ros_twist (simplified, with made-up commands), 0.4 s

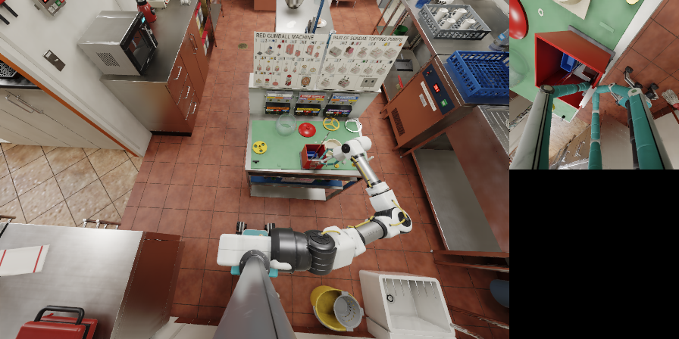R 549 -405 1025, 12 33 -94, -99 2 -13, 6, tips 0 -15 199, 4 6 196, -3 6 196. Base. Camera 34 -9 2024, 40 3 -92, 6 -100 -1

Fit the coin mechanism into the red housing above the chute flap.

twist: {linear: {x: 0.000, y: -0.001, z: -0.026}, angular: {x: 0.00, y: 0.00, z: 0.00}}
gripper: {position: 0.051}
thumb: {thumb_x: 0.000, thumb_y: 0.000, thumb_z: 0.000}
index: {index_x: 0.000, index_y: 0.000, index_z: 0.000}
middle: {middle_x: 0.000, middle_y: 0.000, middle_z: 0.000}
cmd_vel: {linear: {x: 0.000, y: 0.000}, angular: {z: 0.000}}
